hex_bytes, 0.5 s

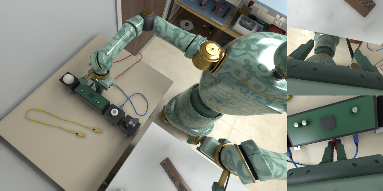R -140 725 308, -16 96 -21, -82 -1 57, 10. L 270 533 17, 6 99 12, -81 -2 58, 110. Base. Camera 775, 10 92 37, 99 -11 0

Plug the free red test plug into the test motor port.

7F98027DD800800800C0D8008008008008008000007FE8017FE
